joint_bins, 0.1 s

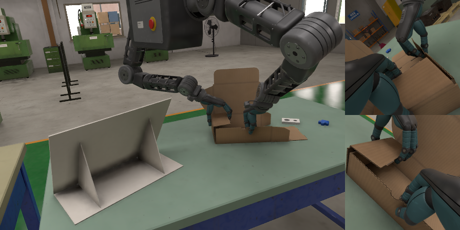R joints 2 72 -59 122 51 -23 -21, 253 -212 57, 0 0 -100, 38 92 0, 0, tips 16 40 123, 20 52 125, 5 50 123, -12 48 122. L joints -17 22 -65 116 -38 -50 44, 208 -76 76, 17 -12 -98, -80 56 -21, 68, tips 16 2 125, 21 -82 125, 4 -79 124, -13 -87 121. Torso joints 507. Base. Camera -525 -903 521, 47 81 -35, 85 -52 -7

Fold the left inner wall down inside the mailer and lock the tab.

128 128 128 128 128 128 128 0 128 128 128 128 128 128 128 128 128 128 128 128 123 131 129 126 103 141 148 199 128 132 127 128 122 128 128 122 128 128 124 128 128 128 128 128
